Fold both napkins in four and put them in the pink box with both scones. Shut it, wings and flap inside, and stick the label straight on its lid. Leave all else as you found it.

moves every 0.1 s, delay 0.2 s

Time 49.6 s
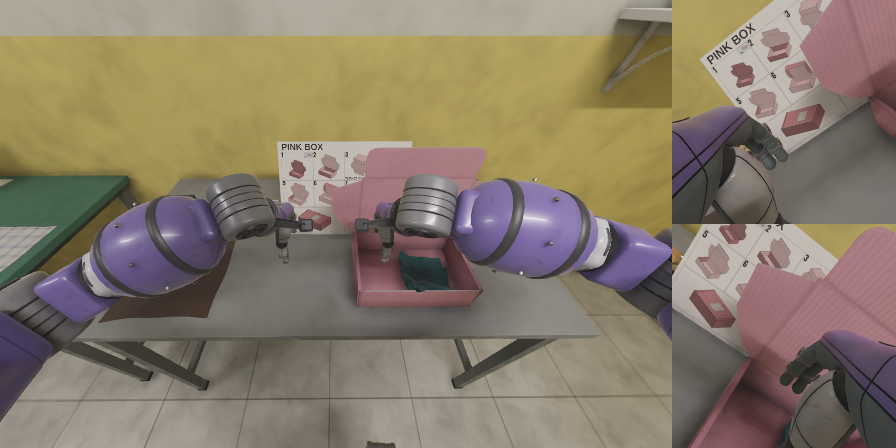C545 R526597333500600501500499600070t515504624i521589625m504589625r488590622e600555283 L473597333501600501501501400069t515495624i521411625m504411625r487410622e409570277 E500545

B500541500
B500542500
B500541500
B500542500
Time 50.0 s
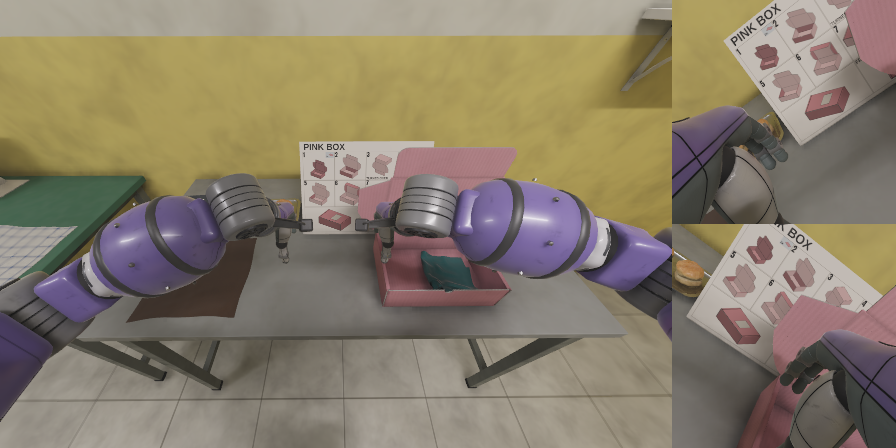C545 R526597333500600501500499600070t515504624i521589625m504589625r488590622e600555283 L473597333501600501501501400069t515495624i521411625m504411625r487410622e409570277 E500545

B500542500
B500542500
B500542500
B500540500
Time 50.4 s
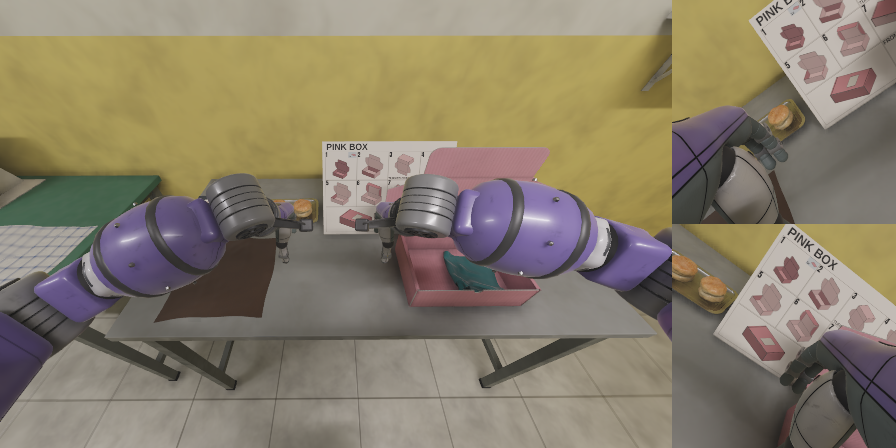C545 R526597333500600501500499600070t515504624i521589625m504589625r488590622e600555283 L473597333500600501501501400069t515495624i521411625m504411625r487410622e409570277 E500545

B500541500
B500540500
B500539500
B500538500
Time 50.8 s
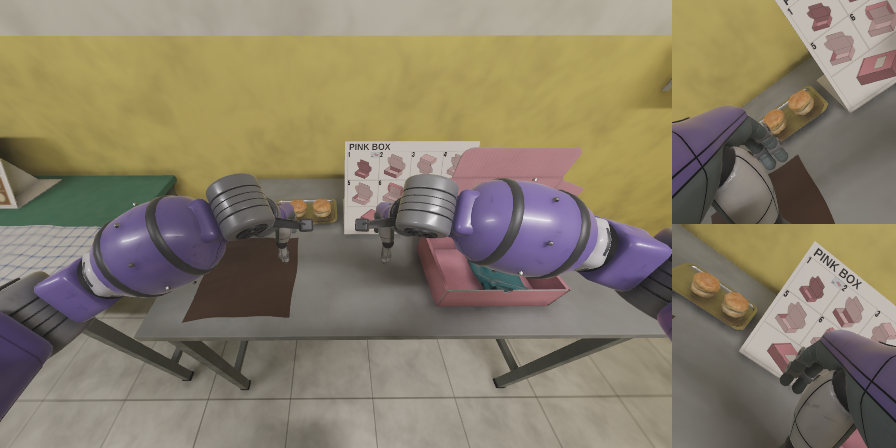C545 R526597333500600501500499600070t515504624i521589625m504589625r488590622e600555283 L473597333500600501501501400069t515495624i521411625m504411625r487410622e409570277 E500545

B500538500
B500537500
B500537500
B500536500
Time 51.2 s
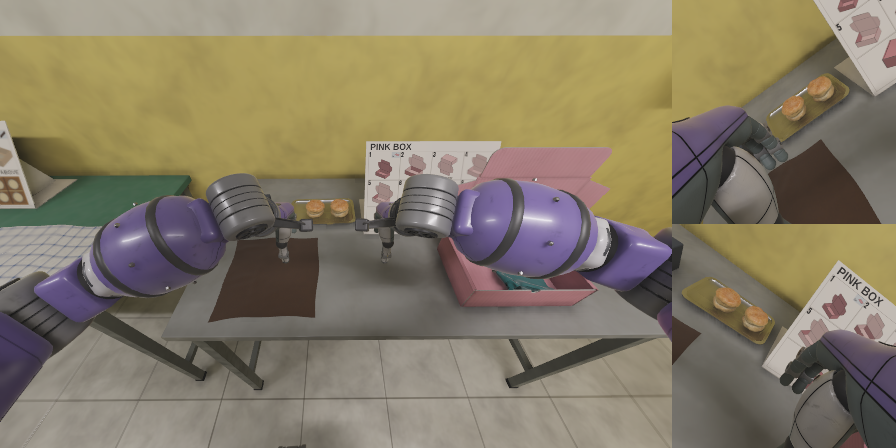C545 R526597333500600501500499600070t515504624i521589625m504589625r488590622e600555283 L473597333501600501501501400069t515495624i521411625m504411625r487410622e409570277 E500545

B500534500
B500531500
B500531500
B500529500
